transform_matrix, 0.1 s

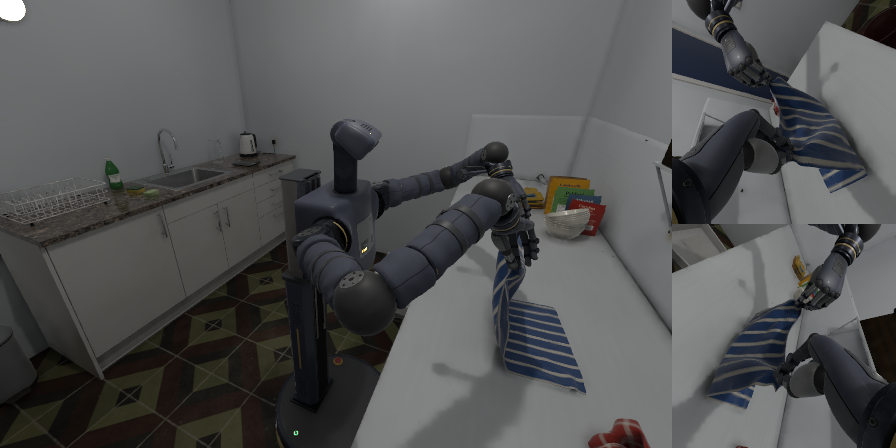R 514 -103 1158, 41 0 -91, 8 100 4, 0, tips 14 44 123, 22 47 125, 8 52 127, -13 47 121, -27 49 110. L 514 122 1159, 41 0 -91, -7 100 -3, 0, tips 15 -42 124, 22 -53 126, 2 -46 125, -12 -47 122, -28 -49 109. Base. Camera 417 -806 1525, -41 82 -41, 90 44 -1
right matrix: -0.909 0.079 0.410 0.514 0.088 0.996 0.002 -0.103 -0.408 0.038 -0.912 1.158; gripper: 0.000; thumb: 0.014 0.044 0.123; index: 0.022 0.047 0.125; middle: 0.008 0.052 0.127; ring: -0.013 0.047 0.121; little: -0.027 0.049 0.110
left matrix: -0.908 -0.074 0.411 0.514 -0.082 0.997 -0.001 0.122 -0.410 -0.034 -0.911 1.159; gripper: 0.000; thumb: 0.015 -0.042 0.124; index: 0.022 -0.053 0.126; middle: 0.002 -0.046 0.125; ring: -0.012 -0.047 0.122; little: -0.028 -0.049 0.109
base: 0.000 0.000 0.000

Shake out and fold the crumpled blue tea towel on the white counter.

right matrix: -0.921 0.080 0.381 0.493 0.089 0.996 0.005 -0.103 -0.379 0.039 -0.925 1.141; thumb: 0.020 0.079 0.102; index: 0.018 0.026 0.114; middle: 0.005 0.039 0.119; ring: -0.013 0.048 0.121; little: -0.027 0.050 0.110
left matrix: -0.921 -0.075 0.382 0.494 -0.080 0.997 0.002 0.122 -0.381 -0.029 -0.924 1.142; thumb: 0.021 -0.080 0.102; index: 0.018 -0.026 0.113; middle: 0.005 -0.037 0.119; little: -0.028 -0.050 0.109
